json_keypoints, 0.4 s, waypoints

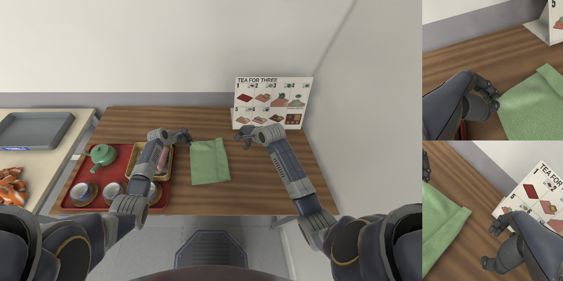R 537 -154 142, 0 6 -100, 99 16 1, 48, tips 15 15 124, 23 79 126, 7 79 125, -10 40 66, -21 39 60. L 600 118 42, -9 -43 -90, -100 0 10, 0, tips 17 -44 123, 25 -56 125, 7 -53 124, -10 -43 56, -22 -42 51. Base. Head 0 54. Camera 106 0 766, 58 0 -82, 0 -100 0
{"right": {"points": [537.5, -161.4, 262.1, 503.4, -159.8, 142.1, 570.9, -148.5, 142.6], "thumb": [14.7, 15.3, 124.0], "index": [23.5, 78.9, 125.6], "middle": [6.5, 78.7, 125.1], "ring": [-9.8, 40.2, 66.1], "little": [-20.9, 39.1, 59.6]}, "left": {"points": [610.4, 169.8, 149.3, 590.1, 118.2, 42.5, 610.0, 118.2, 40.5], "thumb": [16.8, -44.2, 122.8], "index": [25.1, -55.6, 125.2], "middle": [6.5, -53.1, 124.1], "ring": [-10.1, -42.8, 55.8], "little": [-21.7, -41.6, 51.0]}, "base": [0.0, 0.0, 0.000], "head": [-0.002, 0.951]}

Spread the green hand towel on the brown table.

{"right": {"points": [536.0, -162.9, 262.9, 501.1, -160.4, 142.9, 570.0, -151.9, 143.2], "thumb": [15.5, 14.4, 124.0], "index": [23.5, 79.1, 125.6], "middle": [6.5, 78.6, 125.1], "ring": [-9.9, 40.9, 66.0], "little": [-21.4, 38.5, 59.5]}, "left": {"points": [610.6, 170.0, 149.1, 590.3, 118.3, 42.3, 610.2, 118.4, 40.3], "thumb": [18.7, -66.8, 111.7], "index": [21.1, -41.9, 119.3], "middle": [5.3, -42.1, 118.0], "ring": [-10.3, -43.1, 55.4], "little": [-21.1, -40.9, 51.6]}, "base": [-0.1, 0.0, 0.000]}
